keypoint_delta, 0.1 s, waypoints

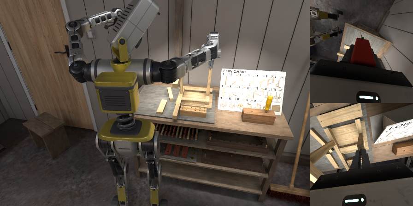R 374 563 1363, 0 100 0, 97 0 -26, 6. L -240 394 1374, 2 100 -1, 10 0 99, 42. Base. Camera 1620, -2 53 85, 100 4 0

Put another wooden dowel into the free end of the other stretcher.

R501512500505500497494500500 L501499499498500492500501512 B500500500
